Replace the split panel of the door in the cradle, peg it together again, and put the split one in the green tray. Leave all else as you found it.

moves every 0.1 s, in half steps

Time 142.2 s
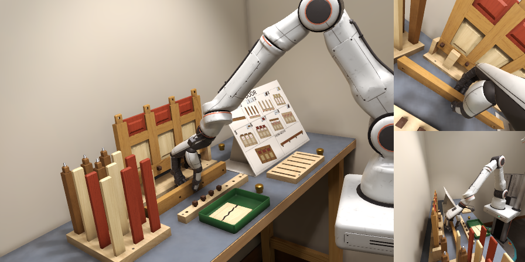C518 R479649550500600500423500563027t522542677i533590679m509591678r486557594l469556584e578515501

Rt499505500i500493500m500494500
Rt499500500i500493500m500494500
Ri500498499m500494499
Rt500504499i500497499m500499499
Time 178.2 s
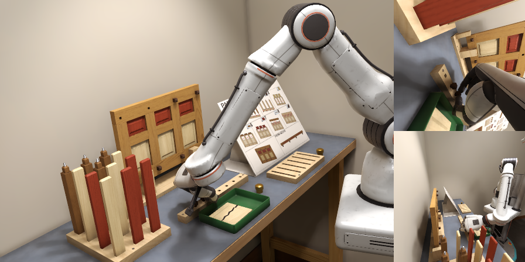C518 R492650526538576553425491566000t524551655i526583657m509561605r486557594l470556585e564522479

Rt500500499i500498499
Rt501504498i501497498m500500497r500501497l500500497
Rt501508496i501495496m500499495r500500496
Rr500500496l501500496
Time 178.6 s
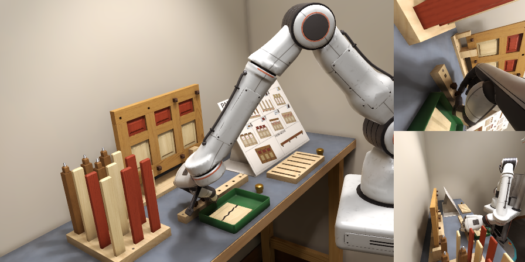C518 R492650526538576553425491566000t524550654i526581656m509562604r486557592l470556583e564522479

R503492500t501507497i501494497m500500495r500500496l501501496
R503482500t501507498m500500495r500500496
R502470501r500501496l501501497
R500458503499502502500m500500496r499501496l500501497
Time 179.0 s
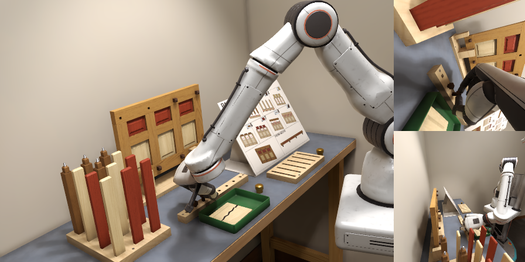C518 R492647526537576553425491566000t525552654i526581656m509561597r486557586l470557578e566521479

R499446504498506509500m500500496r499501496l500501497
R497436508498512519500
R493424515499524534500m500501496r500501497l500501497
R490416523499534547500
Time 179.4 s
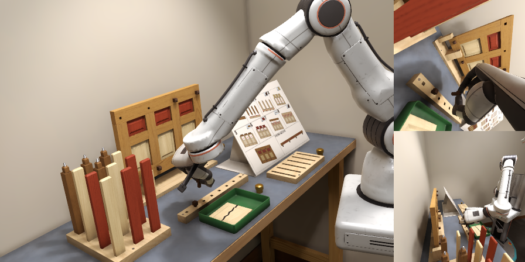C518 R491636527533580550431484571000t525552654i526581656m509561593r486558583l470558575e574516480

R488410526497542556500
R486408527496544560500m500502498r499502498l500501499
R482412529496546563500
R481416531498546564500
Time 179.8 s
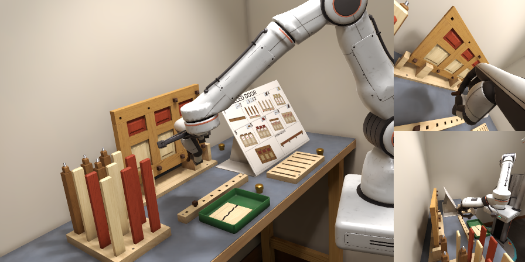C518 R485615533505592540475463589000t525552654i526581656m509564589r485560580l469560573e583511482

R477426533498546562500
R471428538498546564500
R466438540496546563500
R462444542496546563500
